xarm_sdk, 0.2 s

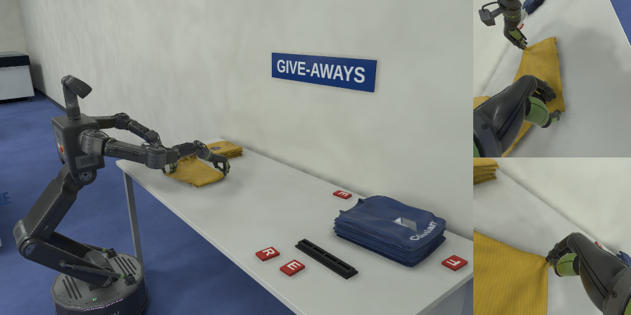R 652 -366 44, 21 -4 -98, 95 -22 22, 0, tips 13 53 119, 21 53 125, 2 57 126, -12 49 122, -28 51 109. L 451 -92 16, -1 -1 -100, -49 87 -1, 28, tips 16 -27 124, 21 -70 125, 4 -70 124, -13 -68 122, -28 -70 109. Base. Camera -386 -2026 828, 53 78 -34, 82 -57 -3
right.set_servo_cartesian([652.1, -365.8, 44.1, 167.4, -0.4, 77.2])
right.set_gripper_position(0)
right.move_thumb(13.4, 53.3, 118.9)
right.move_index(21.3, 52.6, 124.6)
right.move_middle(1.5, 56.8, 126.1)
right.move_ring(-12.3, 48.6, 122.0)
right.move_little(-27.8, 50.9, 109.3)
left.set_servo_cartesian([451.1, -91.9, 15.6, -179.5, -0.7, -150.6])
left.set_gripper_position(244)
left.move_thumb(15.6, -27.2, 123.8)
left.move_index(20.9, -69.5, 125.1)
left.move_middle(3.9, -70.0, 124.5)
left.move_ring(-12.7, -68.4, 122.0)
left.move_little(-27.8, -70.4, 109.3)
base.move(0.0, 0.0, 0.0)

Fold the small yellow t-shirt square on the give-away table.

right.set_servo_cartesian([652.2, -365.7, 44.3, 167.4, -0.4, 77.2])
right.move_thumb(21.2, 80.0, 99.7)
right.move_index(19.3, 31.2, 113.3)
right.move_middle(4.7, 41.6, 118.1)
left.set_servo_cartesian([450.2, -90.2, 13.7, -179.9, -0.8, -150.5])
left.set_gripper_position(127)
left.move_thumb(16.0, -40.1, 120.0)
left.move_index(20.9, -62.6, 123.6)
left.move_middle(3.9, -66.9, 124.0)
left.move_ring(-12.7, -65.5, 122.0)
left.move_little(-27.8, -67.6, 109.3)
base.move(0.0, 0.1, 0.0)
